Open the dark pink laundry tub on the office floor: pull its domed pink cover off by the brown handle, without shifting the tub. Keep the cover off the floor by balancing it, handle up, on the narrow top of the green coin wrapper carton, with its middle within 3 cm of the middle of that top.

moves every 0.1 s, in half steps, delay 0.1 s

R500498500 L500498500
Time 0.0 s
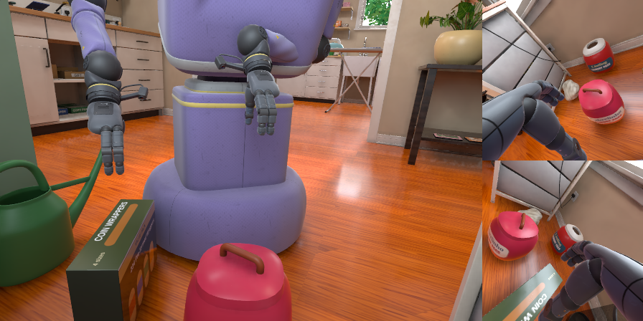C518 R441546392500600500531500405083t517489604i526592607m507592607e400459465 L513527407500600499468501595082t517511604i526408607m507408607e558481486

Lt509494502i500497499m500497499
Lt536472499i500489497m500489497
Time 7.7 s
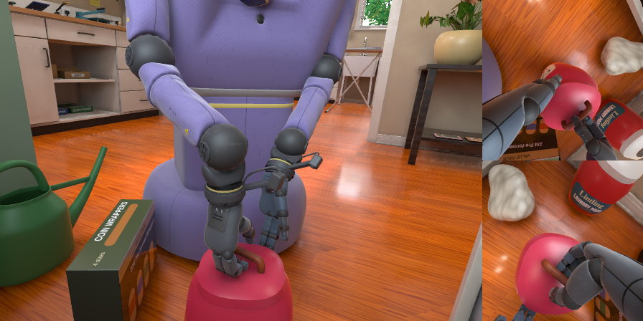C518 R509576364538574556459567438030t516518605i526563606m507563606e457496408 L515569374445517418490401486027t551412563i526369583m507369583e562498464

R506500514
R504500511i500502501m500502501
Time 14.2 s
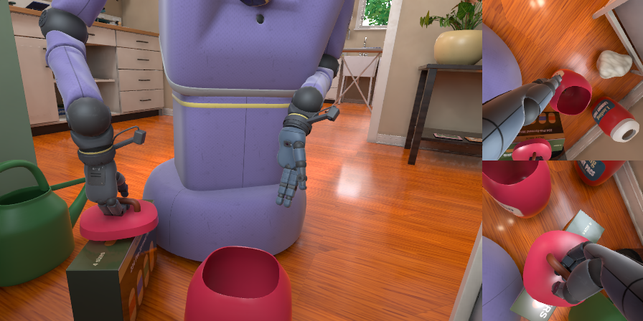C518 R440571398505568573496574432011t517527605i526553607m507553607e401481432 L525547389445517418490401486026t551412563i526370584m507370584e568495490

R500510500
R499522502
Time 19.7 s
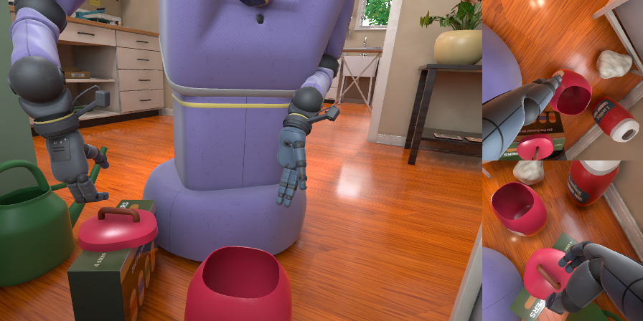C518 R437550382515567573508573432050t517508606i526573606m507573606e392473426 L525547389445517418490401486026t551412563i526370584m507370584e568495490

R500470496
hold
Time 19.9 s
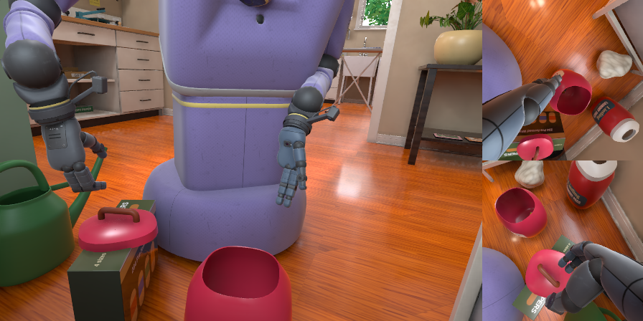C518 R437547382515567573508573432050t517507606i526573606m507573606e391472425 L525547389445517418490401486026t551412563i526370584m507370584e568495490

hold
hold
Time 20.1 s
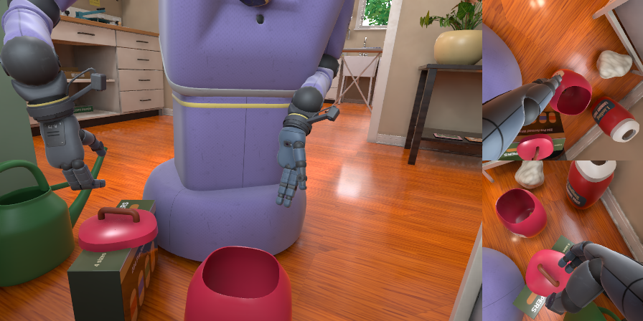C518 R437547382515567573508573432050t517507606i526573606m507573606e391472425 L525547389445517418490401486026t551412563i526370584m507370584e568495490

R501498503
hold
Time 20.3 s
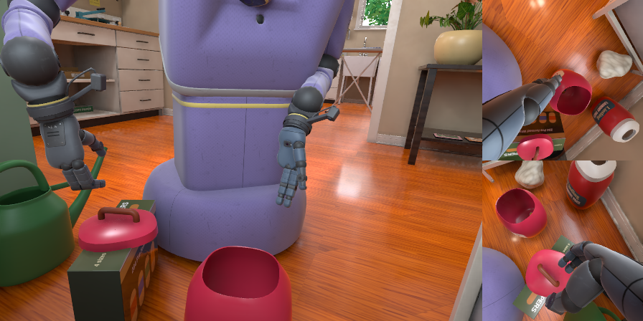C518 R437547382515567573508573432050t517507606i526573606m507573606e391472425 L525547389445517418490401486026t551412563i526370584m507370584e568495490

hold
hold
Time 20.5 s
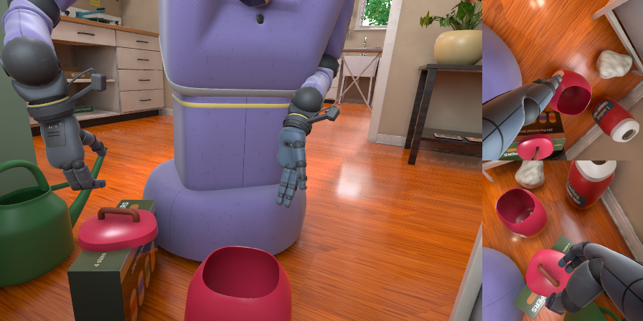C518 R437547382516567573508573432050t517507606i526573606m507573606e391472425 L525547389445517418490401486026t551412563i526370584m507370584e568495490

hold
hold
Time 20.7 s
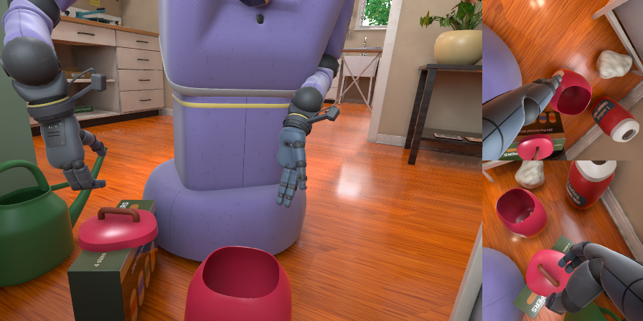C518 R437547382516567573508573432050t517507606i526573606m507573606e391472425 L525547389445517418490401486026t551412563i526370584m507370584e568495490

done
